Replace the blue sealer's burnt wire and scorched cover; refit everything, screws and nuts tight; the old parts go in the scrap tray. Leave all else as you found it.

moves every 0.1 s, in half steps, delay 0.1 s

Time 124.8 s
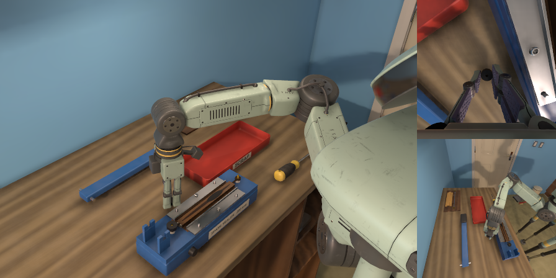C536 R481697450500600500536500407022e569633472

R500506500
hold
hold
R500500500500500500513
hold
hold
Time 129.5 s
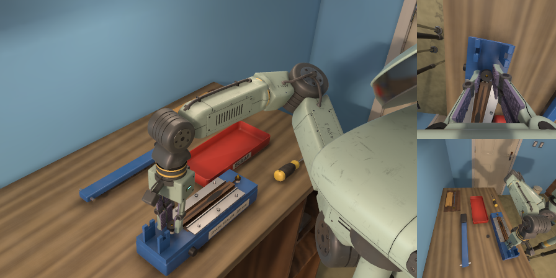C536 R485680414500600500415500552023e559622467

hold
hold
hold
hold
hold
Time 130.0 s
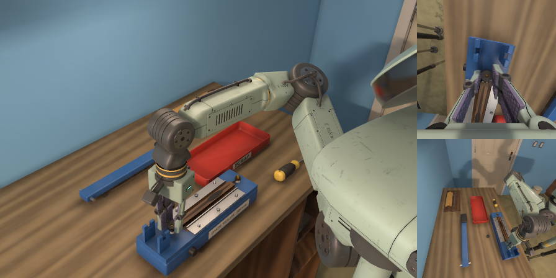C536 R485680414500600500415500552022e559622467

R500500500500452500500
R500500500501404498500
R498500499500386500500e481548513
R498500499498384499500
R498500499498382499500
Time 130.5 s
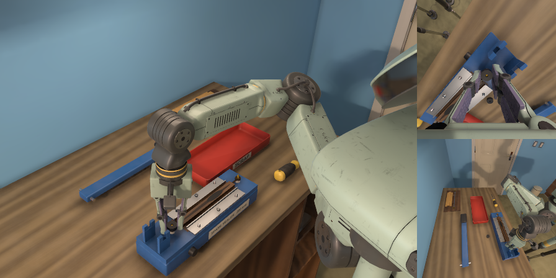C536 R485680414500600500403500478022e555632470

R500500497500382500500e492520504
R500500497500384500500e499504502
R500500497500382500500e498498499
R500500497498382499500e493508500
R500500497498382499500e498498499
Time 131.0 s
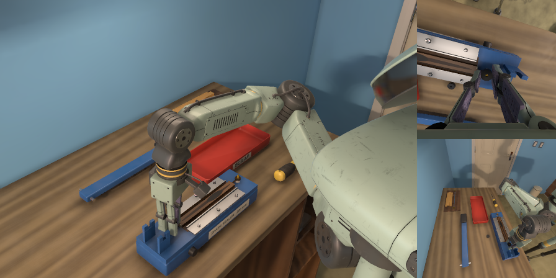C536 R485680414500600500474500403022e554636471

R500500497500382500500e498498499
R500500497500384500500e501492498
R500500497500382500500e496504499
R500500497500382500500e501496498
R500500497500384500500e496504499
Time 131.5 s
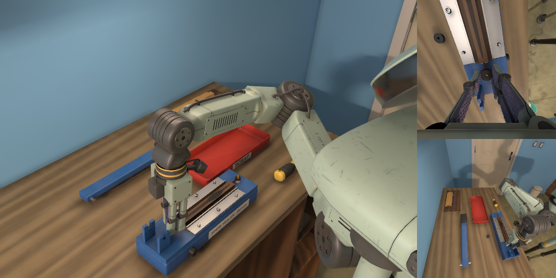C536 R485680414500600500574500433022e554635470

R500500497500384500500e500498500
R500500497500380500500e497502500
R501500498500380500500e501496498
R501500498500384500500e499506502
R501500498500384500500e500500500
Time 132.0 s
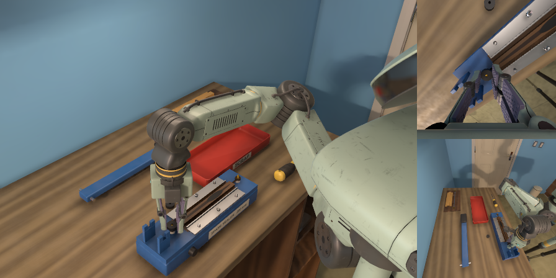C536 R485680414500600500594500534022e553636470

R501500498500382500500e503494500
R501500498500384500500e503496500
R501500498500386500500e500502500
R501500498500382500500e500502500
R501500498500384500500e493518503
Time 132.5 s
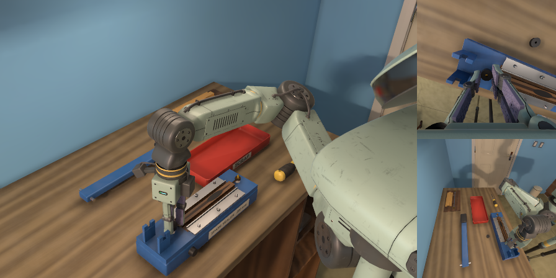C536 R485680414500600500514500599022e554636470

R501500498500390500500e485534504
R501500498500430500500
hold
hold
hold
